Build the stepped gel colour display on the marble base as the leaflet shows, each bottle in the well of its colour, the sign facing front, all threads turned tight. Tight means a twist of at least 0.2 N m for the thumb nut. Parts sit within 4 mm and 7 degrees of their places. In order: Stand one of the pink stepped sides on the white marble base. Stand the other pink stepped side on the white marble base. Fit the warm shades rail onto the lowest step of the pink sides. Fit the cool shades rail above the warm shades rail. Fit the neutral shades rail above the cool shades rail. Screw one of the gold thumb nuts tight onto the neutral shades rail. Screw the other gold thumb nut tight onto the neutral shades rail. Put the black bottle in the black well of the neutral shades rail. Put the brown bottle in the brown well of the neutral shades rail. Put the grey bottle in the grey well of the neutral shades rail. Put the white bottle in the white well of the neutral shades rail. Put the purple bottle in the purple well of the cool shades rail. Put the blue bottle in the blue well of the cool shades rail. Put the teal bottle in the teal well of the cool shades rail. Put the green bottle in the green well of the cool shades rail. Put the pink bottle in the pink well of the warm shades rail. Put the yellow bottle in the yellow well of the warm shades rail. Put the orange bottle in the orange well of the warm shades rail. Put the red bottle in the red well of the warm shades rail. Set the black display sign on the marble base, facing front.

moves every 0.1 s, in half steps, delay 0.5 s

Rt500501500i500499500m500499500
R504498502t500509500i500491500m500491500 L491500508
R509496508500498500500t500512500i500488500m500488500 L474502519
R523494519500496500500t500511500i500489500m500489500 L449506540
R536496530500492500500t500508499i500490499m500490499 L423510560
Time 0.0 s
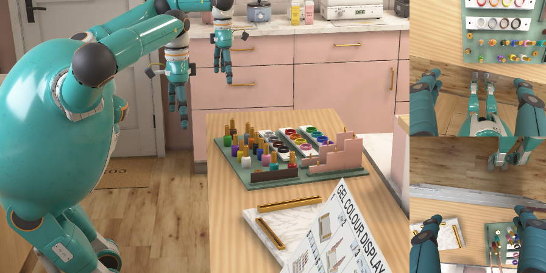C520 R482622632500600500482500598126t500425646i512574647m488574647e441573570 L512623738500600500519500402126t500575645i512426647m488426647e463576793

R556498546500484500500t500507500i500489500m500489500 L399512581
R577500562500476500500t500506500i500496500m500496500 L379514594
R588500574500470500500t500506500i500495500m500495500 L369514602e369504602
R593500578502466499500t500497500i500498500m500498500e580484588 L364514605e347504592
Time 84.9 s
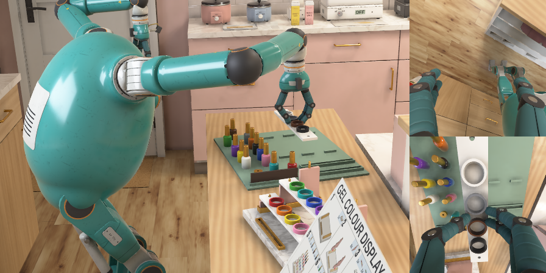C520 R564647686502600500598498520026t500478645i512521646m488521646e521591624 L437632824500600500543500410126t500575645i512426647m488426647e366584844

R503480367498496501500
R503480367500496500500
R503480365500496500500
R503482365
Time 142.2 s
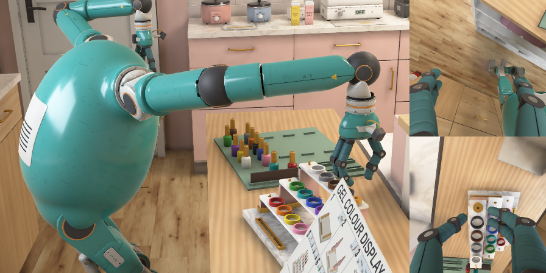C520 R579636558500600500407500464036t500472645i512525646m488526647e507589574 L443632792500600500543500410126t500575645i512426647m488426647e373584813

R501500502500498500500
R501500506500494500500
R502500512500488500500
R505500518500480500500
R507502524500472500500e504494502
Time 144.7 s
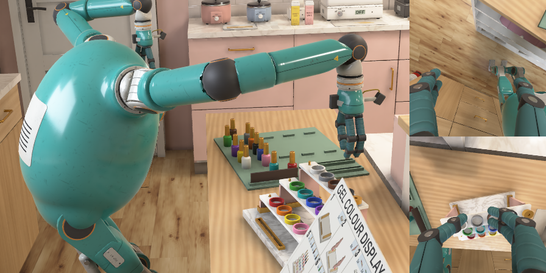C520 R581634594500600499518499402036t500473645i512525646m488526647e509586577 L443632792500600500543500410126t500575645i512426647m488426647e373584813

hold
R498498508501498502500t500495500i500506500m500506500
R494496522500496500500
R486500545500490500500
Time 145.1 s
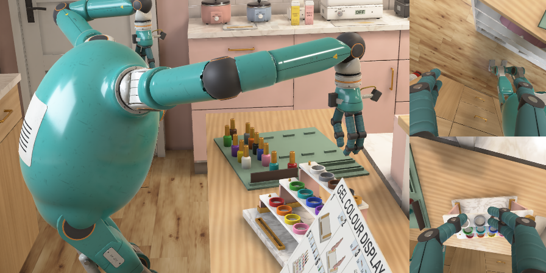C520 R581634596500600500527500404036t500473645i512525646m488526647e509585577 L443632792500600500543500410126t500575645i512426647m488426647e373584813

R479504567500484500500
R471508595500476500500
R465510617500468500500
R460512628501460502500
R460512631501454502500
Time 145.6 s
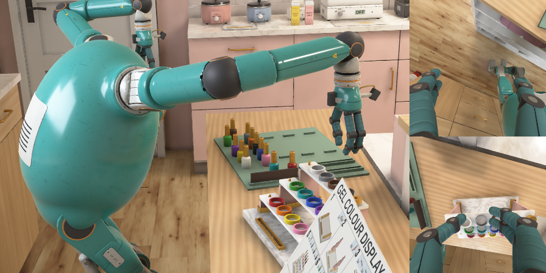C520 R580633598500600500528500404043t500469645i512529646m488529647e509585577 L443632792500600500543500410126t500575645i512426647m488426647e373584813

R460512631503450501500e545508539
R460512631503448501500e551506549
R460510631501446502500e553506557
R461512630500442500500e559510572
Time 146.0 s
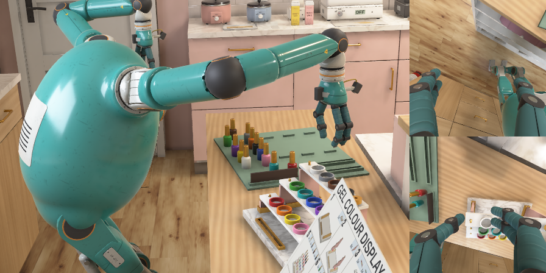C520 R574635618500600499544499410047t500468645i512531646m488531647e511585579 L443632792500600500543500410126t500575645i512426647m488426647e373584813

R461512630502442499500
R460510631503442501500
R460512631501442502500
R461510630500442500500
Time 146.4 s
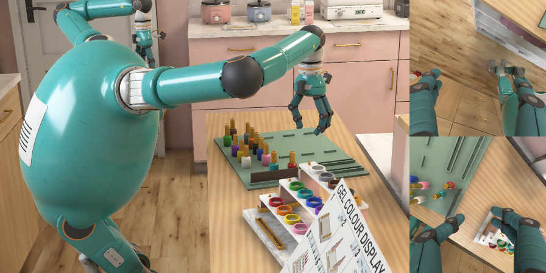C520 R566637646500600500573500432047t500468645i512531646m488531647e521587587 L443632792500600500543500410126t500575645i512426647m488426647e373584813

R461510630502444499500
R461512630502446499500e527510620
R460512631502450499500e516506622
R461512633502452499500e506508628
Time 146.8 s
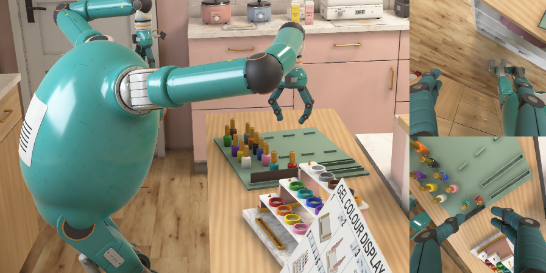C520 R557640674500600500595500469047t500468645i512531646m488531647e533590604 L443632792500600500543500410126t500575645i512426647m488426647e373585813

R462516632502456499500e496512627
R462522627501462502500e485514624
R464540622502472499500e477522617
R467562608502480499500e472532601
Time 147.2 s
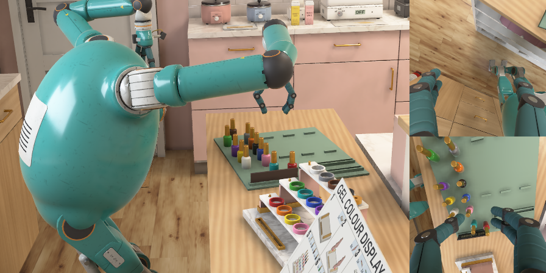C520 R549642703500600500599500511047t500468645i512531646m488531647e542594629 L443632792500600500543500410126t500575645i512426647m488426647e373584813

R476582576502488499500
R486588545
R495570519
R499544505
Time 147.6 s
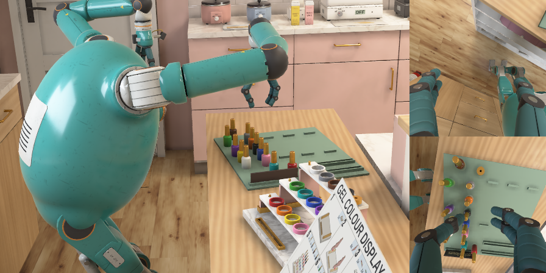C520 R540646731499600500590501543047t500468645i512531646m488531647e541596657 L443632792500600500543500410126t500575645i512426647m488426647e373584813

R502520499
hold
hold
R500500500
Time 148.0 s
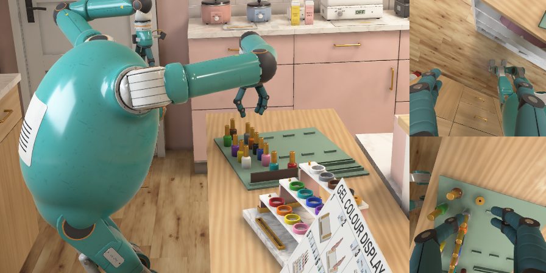C520 R535662749500600499585500552047t500468645i512531646m488531647e536604674 L443632792500600500543500410126t500575645i512426647m488426647e373584813

hold
hold
R501512502t500504500i500496500m500495500
R499526503
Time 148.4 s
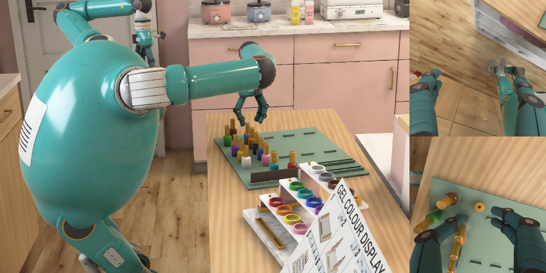C520 R535668749500600500586500552047t500468645i512531646m488531647e536608675 L443632792500600500543500410126t500575645i512426647m488426647e373584813

R500540504t500504500i500496500m500495500
R500546504500502500500t500504500i500496500m500495500
R499544503t500504500i500496500m500495500
R500532500500500500500t500504500i500496500m500495500
R500516500t500504500i500496500m500495500
Rt500504500i500496500m500495500
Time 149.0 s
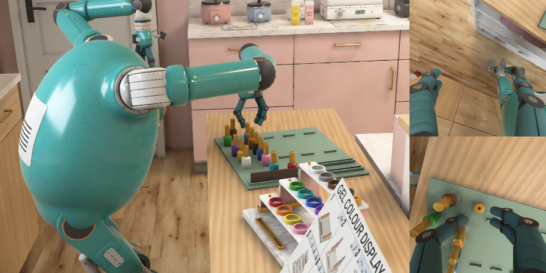C520 R535670750500600500586500552041t500470645i512529646m488529647e535609675 L443632792500600500543500410126t500575645i512426647m488426647e373584813

Rt500504500i500496500m500495500
Rt500504501i500496501m500495500
Rt500504501i500496501m500495500
Rt500504500i500496500m500495500
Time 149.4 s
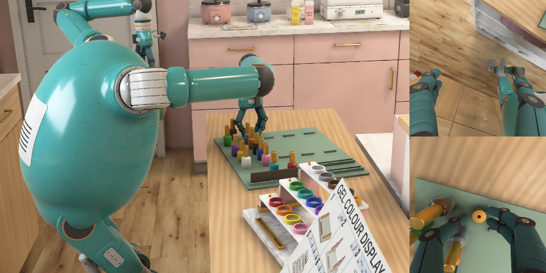C520 R535679750500600500586500551032t500475645i512525646m488523647e535614676 L443632792500600500543500410126t500575645i512426647m488426647e373584813

Ri500494500m500499500
Rt500500499i500494500
Rt500506498i500497499m500495498
Rt500511496i500494497m500492497
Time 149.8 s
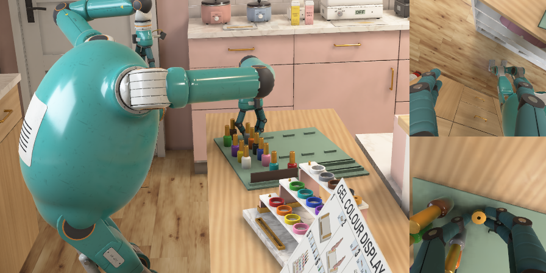C520 R535680750500600500586500551022t500479645i512520646m488518647e535615676 L443632792500600500543500410126t500575645i512426647m488426647e373584813

Rm500492497
Ri500493497
hold
hold
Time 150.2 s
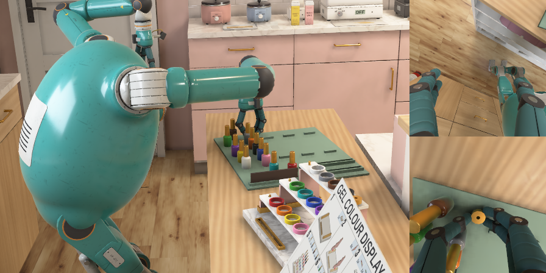C520 R535680750500600500586500551019t500481646i512517647m488516647e535615676 L443632792500600500543500410126t500575645i512426647m488426647e373584813

R500488500
R502472499e503478498
R502448496e505464493
R504430486
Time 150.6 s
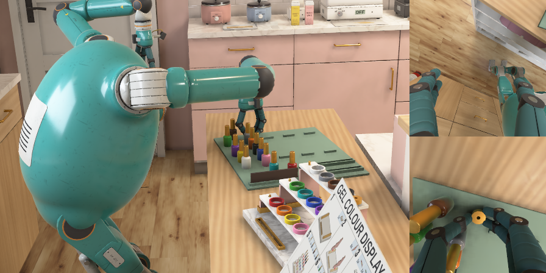C520 R535680750500600500586500551016t500482645i512517647m488515646e535615676 L443632792500600500543500410126t500575645i512426647m488426647e373584813

R508410461500496500500
R513408430500488500500
R520422401500468500500t500510497
R523446379498446501500t500511496i500492497m500491497e528470383
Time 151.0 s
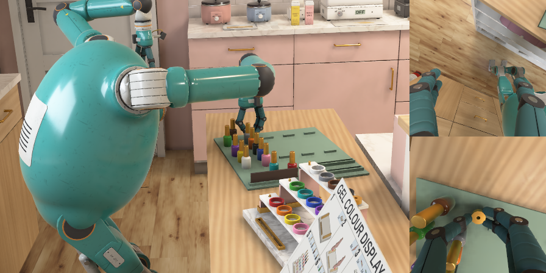C520 R535677750500600500586500551016t500482645i512517647m488515646e535612676 L443632792500600500543500410126t500575645i512426647m488426647e373584813

R528470367498430501500t500512496i500491497m500490497e520480369
R528482362497420499500t500513495i500490496m500490496
R526486363497412499500
R524488369498408501500
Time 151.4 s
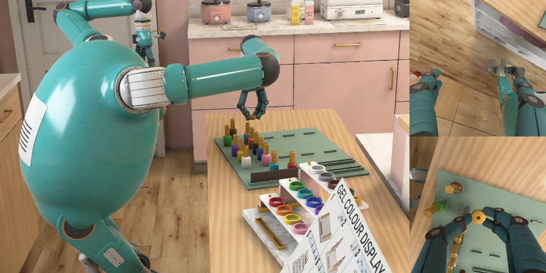C520 R536659742500600501584499554016t500482645i512517647m488515646e539603667 L443632792500600500543500410126t500575645i512426647m488426647e373584813

R525488373500406500500
R525488378499406498500
R526486379497404499500e458480395
R525486382497406499500
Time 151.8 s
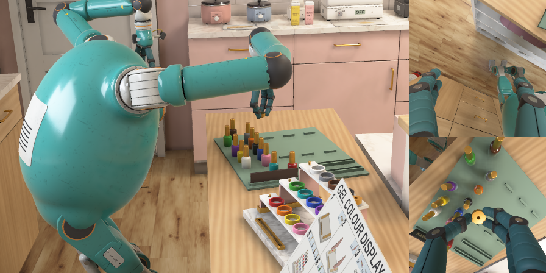C520 R542650715500600501549499587016t500483645i512517646m488514647e543598640 L443632792501600500543500410126t500575645i512426647m488426647e372584813

R523488383499408498500
R521490382497408499500
R525486382497410499500
R525486382498414501500
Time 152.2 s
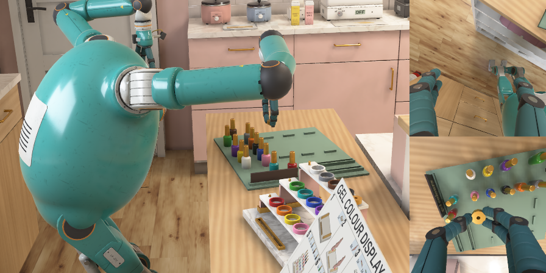C520 R547648687500600501483499598015t500483645i512516646m488514646e538597613 L443632792500600500543500410126t500575645i512426647m488426647e372584813

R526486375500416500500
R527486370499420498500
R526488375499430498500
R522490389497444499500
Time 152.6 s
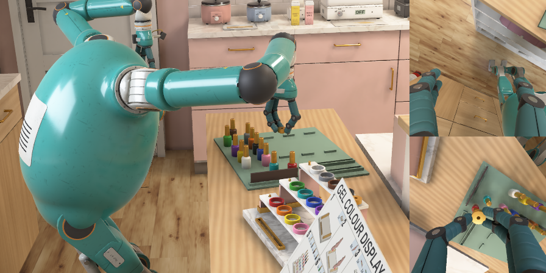C520 R552645662500600500424500565015t500483645i512516646m488514646e526593592 L443632792500600500543500410126t500575645i512426647m488426647e372584813

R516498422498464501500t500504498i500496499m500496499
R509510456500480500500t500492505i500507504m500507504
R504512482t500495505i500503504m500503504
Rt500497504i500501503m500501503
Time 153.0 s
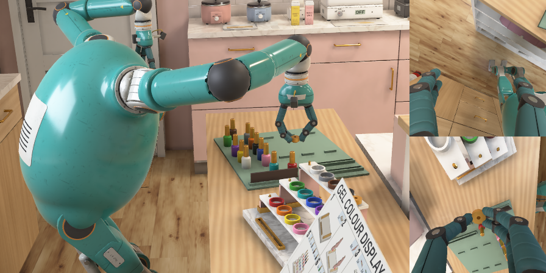C520 R558642634500600501400500509014t500484645i512516646m488514646e510586577 L443632792500600500543500410126t500575645i512426647m488426647e372584813

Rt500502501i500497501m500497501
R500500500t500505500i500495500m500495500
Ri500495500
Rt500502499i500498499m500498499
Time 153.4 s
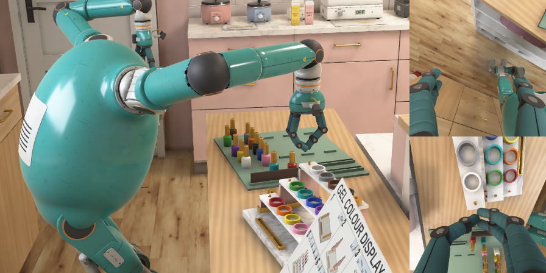C520 R561641617499600501402499480000t500494641i512508644m488506644e501581573 L443632792500600500543500410126t500575645i512426647m488426647e372584813

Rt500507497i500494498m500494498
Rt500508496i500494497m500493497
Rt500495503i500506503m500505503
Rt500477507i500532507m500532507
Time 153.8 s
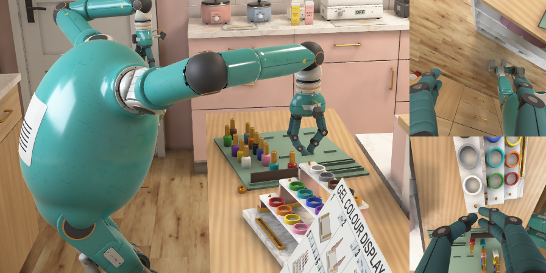C520 R561642616500600501402500479000t500492645i512509647m488507647e500581573 L443632792500600500543500410126t500575645i512426647m488426647e372584813

Rt500447507i500555505m500555505
Rt500439499i500560498m500553500
Rt500456495m500536496
Rt500476494i500523494m500523494
Rt500489497m500515496
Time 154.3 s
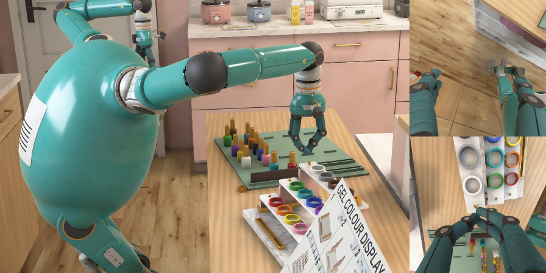C520 R561642616500600500402500479000t500493646i512507647m488506648e500581573 L443632792500600500543500410126t500575645i512426647m488426647e372584813

Rt500493498m500510497
Rt500496498
R498498501t500504499i500495500m500497499
R495490503500504500500t500512500i500488500m500489500
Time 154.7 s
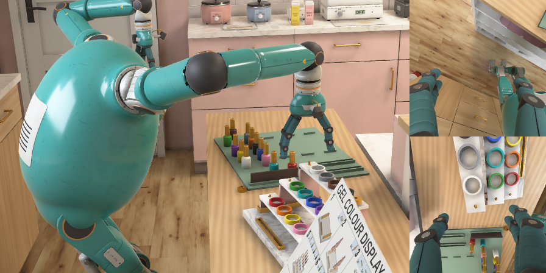C520 R561642616500600500402500479114t500433648i512568649m488562651e500581573 L443632792500600500543500410126t500575645i512426647m488426647e373584813

R487486510500510500500t500512500
R470496524500522500500t500510499i500490499m500490499
R455510537500534500500t500507499i500490499m500490499
R444522543501548502500t500506500i500489500m500490500
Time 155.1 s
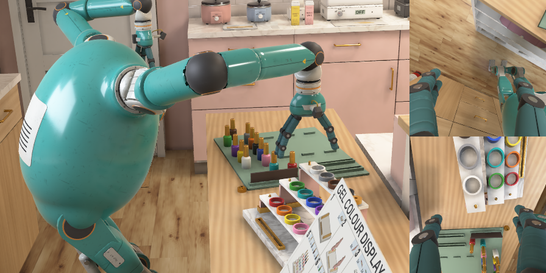C520 R561642616500600500402500479126t500425646i512574647m488573647e500581573 L443632792500600500543500410126t500575645i512426647m488426647e372584813

R442528547501558502500t500505500i500489500m500489500
R440532548501564502500t500506500i500488498m500488499
R440534548500566500500t500507500i500489494m500489496
R438534549501568502500t500508500i500488489m500488490
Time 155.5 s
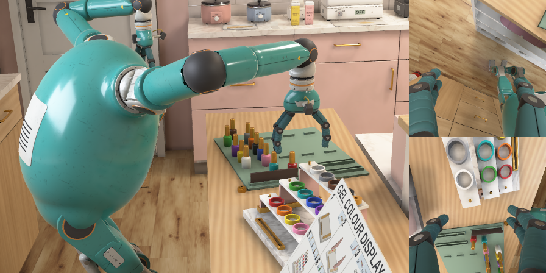C520 R557641620500600500400500491104t500439646i512560647m488560647e499580573 L443632792500600500543500410126t500575645i512426647m488426647e372584813

R440534548501566502500t500509499i500487486m500487485
R442536547501560502500t500509496i500488490m500489488
R442540544501550502500t500509492i500491494m500490493
R446544542501536502500t500509489i500498498m500497498
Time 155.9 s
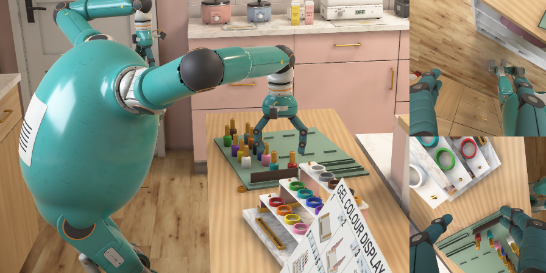C520 R544647630500600500406500534083t500446646i512545646m488546646e498579572 L443632792500600500543500410126t500575645i512426647m488426647e373584813

R453544538501522502500t500512487i500497499m500496499
R470534524t500510491
R486522512t500507497i500499500m500499500
R494514506t500497504i500497499m500497499e509524500
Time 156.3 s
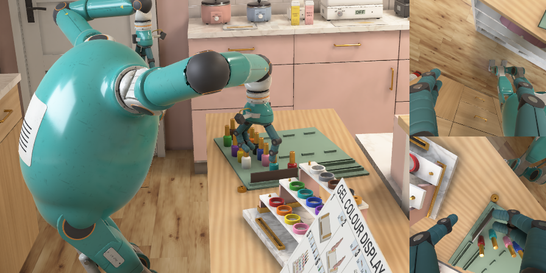C520 R531655640500600500431500572056t500457643i512530632m488531632e501581573 L443632792500600500543500410126t500575645i512426647m488426647e373584813

R494514506t500495503i500499500m500499500e510536497
R491516505t500500498e510550494
R494514506i500501500m500501500e509552492
R495514507500496500500i500501500e513584495
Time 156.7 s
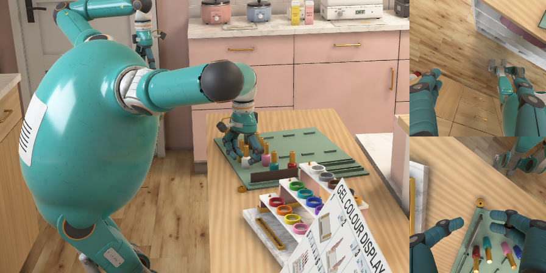C520 R523663647500600500441500581039t500470630i512526631m488526631e508586576 L443632792500600500543500410126t500575645i512426647m488426647e373584813

R496512514501492497500t500503499e517646506
R497512511501496497500t500503500e508696518
R499514498501506497500e487698530
R499524494500508500500e477644532
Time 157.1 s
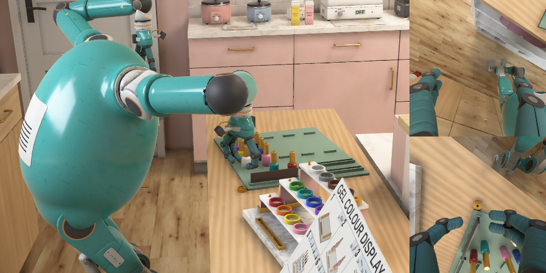C520 R522666648500600500441500581040t500468631i512525630m488525630e510594576 L443632792501600500543500410126t500575645i512426647m488426647e372584813

R496528498e481580523
R498518501e493530511
hold
hold
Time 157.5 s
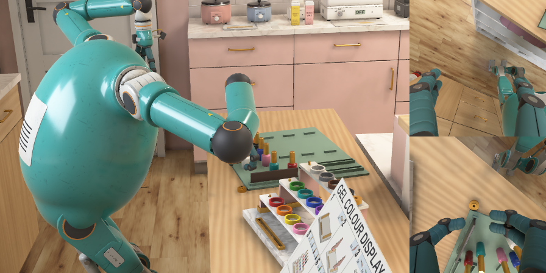C520 R521669650500600501439499579037t500472629i512526630m488526630e513622576 L443632792500600500543500410126t500575645i512426647m488426647e372584813

hold
hold
R502506499500494500500e497492495
R502514496499488498500e495484487
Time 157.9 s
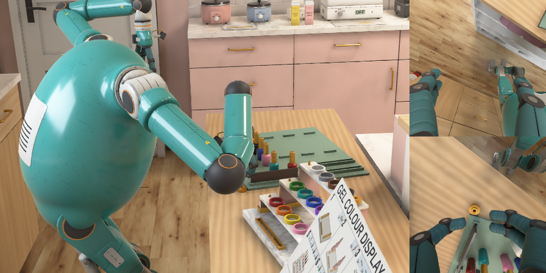C520 R520674649499600501441499581036t500473629i512526630m488526630e508643580 L443632792500600500543500410126t500575645i512426647m488426647e372584813

R503520494499482498500e493472479
R503524494500480500500e493464476
R504526495500484500500e494472481
R502526496500490500500e493484488
R502520499500494500500e497488490
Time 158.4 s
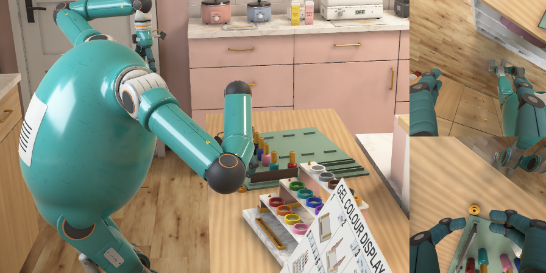C520 R520674649500600501439499580036t500473629i512526630m488526630e509642580 L443632792500600500543500410126t500575645i512426647m488426647e372584813

R500516500e499488494
R500510500e500492496
hold
hold
